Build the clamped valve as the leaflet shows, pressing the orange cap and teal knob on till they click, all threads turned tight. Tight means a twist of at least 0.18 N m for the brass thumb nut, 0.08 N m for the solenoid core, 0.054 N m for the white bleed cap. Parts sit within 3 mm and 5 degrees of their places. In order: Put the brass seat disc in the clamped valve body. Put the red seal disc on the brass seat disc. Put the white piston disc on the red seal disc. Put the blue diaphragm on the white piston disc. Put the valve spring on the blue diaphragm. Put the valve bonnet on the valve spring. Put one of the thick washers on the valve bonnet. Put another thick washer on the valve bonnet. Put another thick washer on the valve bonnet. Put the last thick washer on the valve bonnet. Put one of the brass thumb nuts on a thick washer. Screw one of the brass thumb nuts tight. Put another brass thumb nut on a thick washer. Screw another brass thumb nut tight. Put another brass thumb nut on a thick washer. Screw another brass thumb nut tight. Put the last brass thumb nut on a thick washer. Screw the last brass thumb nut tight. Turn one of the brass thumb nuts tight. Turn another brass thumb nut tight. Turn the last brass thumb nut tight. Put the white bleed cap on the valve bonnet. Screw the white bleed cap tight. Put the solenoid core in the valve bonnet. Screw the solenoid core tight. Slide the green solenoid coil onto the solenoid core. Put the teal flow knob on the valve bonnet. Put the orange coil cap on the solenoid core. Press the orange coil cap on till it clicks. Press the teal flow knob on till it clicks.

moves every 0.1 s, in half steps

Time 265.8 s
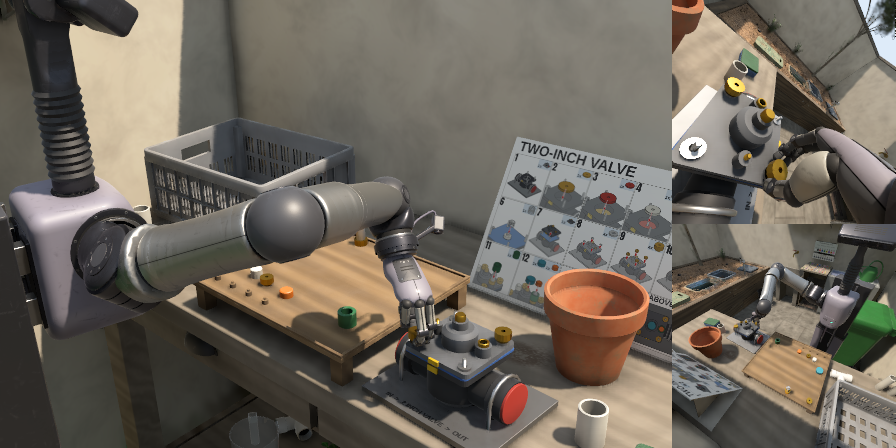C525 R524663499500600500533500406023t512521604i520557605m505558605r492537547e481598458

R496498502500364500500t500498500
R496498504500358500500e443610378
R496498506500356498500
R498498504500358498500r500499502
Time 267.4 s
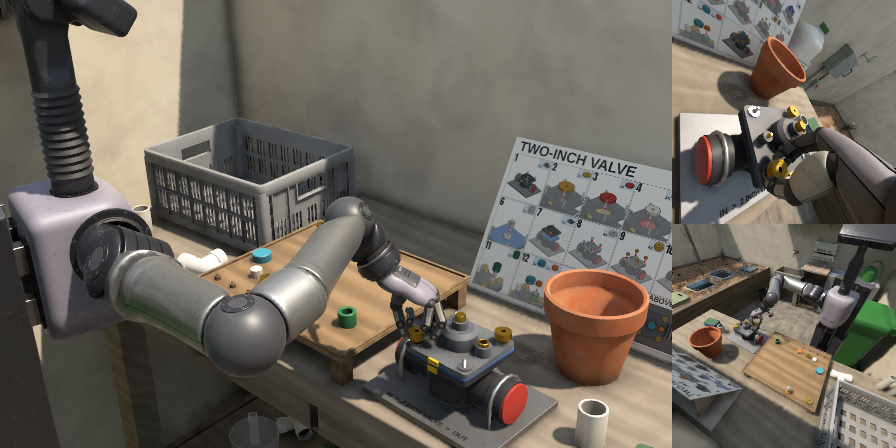C525 R524663499498600500593502464018t512524604i520554605m505556605r492534552e472618438

R500498500498642498500t502519494r500500498
R498498502498642498500e557412614
R498498502498636498500t502515496i499494498m500494498r500500499e541416613
R498498502498604498500t501505499i500498500m500498500e525432590
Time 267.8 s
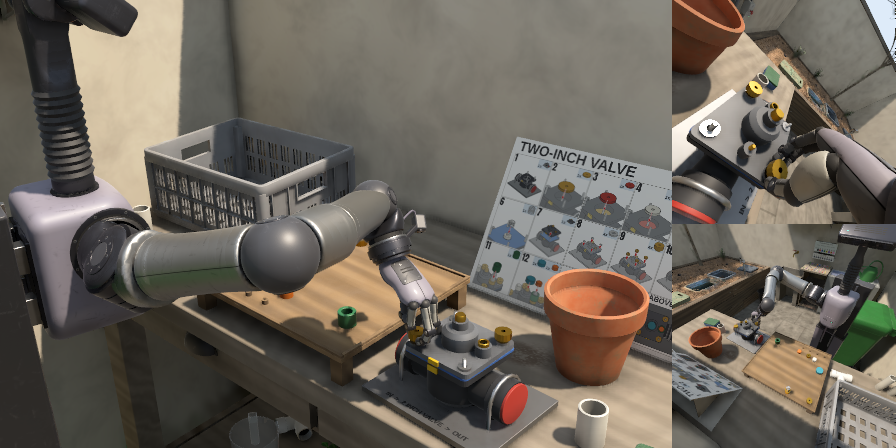C525 R524663499499600500543501410018t512524604i520554605m505555605r492534550e481603454

R498498502498558498500t500499500i500501500m500501500r500500501e507448556
R498498502500486498500t500498500i500502500m500502500
R498498500500424498500t500497500i499503500m500503500e471492456
R496498500502382500500m500502500e459526415
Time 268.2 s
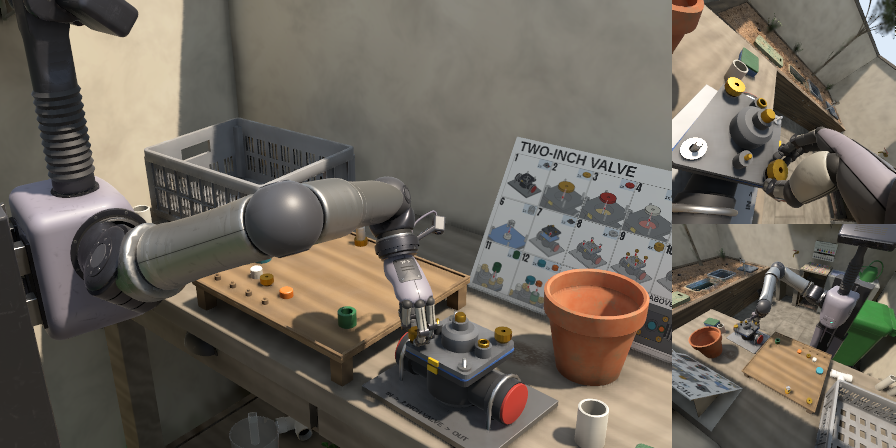C525 R524663499500600500533500406023t512521604i520556605m505558605r492534551e480596459

R496498500500364500500t500498500i500502500
R496498504500358500500m500499500e446618372
R496498508500356498500e441672376
R498498506500358498500i500501500m500500499r500500501e434698396
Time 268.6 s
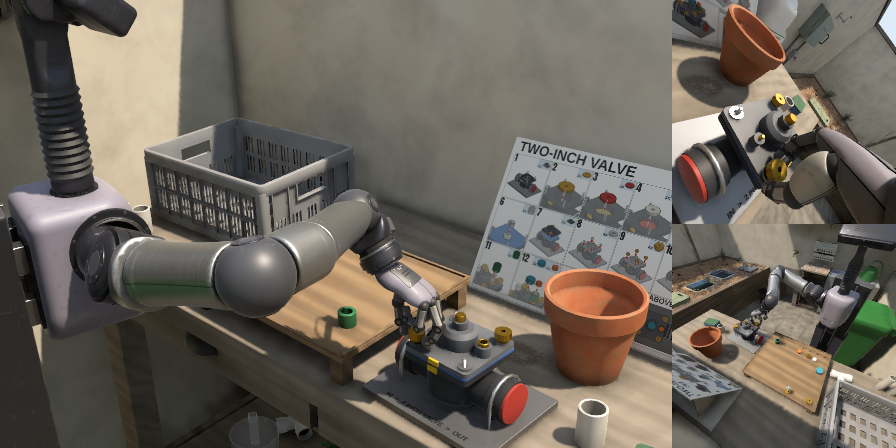C525 R524663499498600501588502453026t512520604i520558605m505558605r492534551e473610441

R500498500500360496500m500501500r500500502e428686426
R500496496500360496500
R500498496500366494500t501504500i500496500m500497501r500500504e438606468
R500498496500402494500t501505500i500495500m500496500r500500503
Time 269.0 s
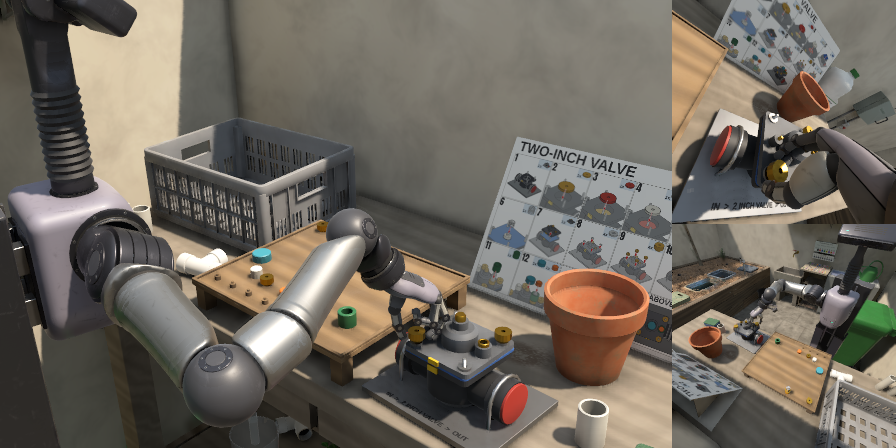C525 R524662499498600500597502525025t512520604i520558605m505558605r492534553e463635431

R500498498500452496500t501505500i500495500m500495500
R500498500498518498500i500499499m500499499
R500500502498572500500t500511497i499496498m500496498r500500498
R498500504498610500500t501518494i499493498m500493497
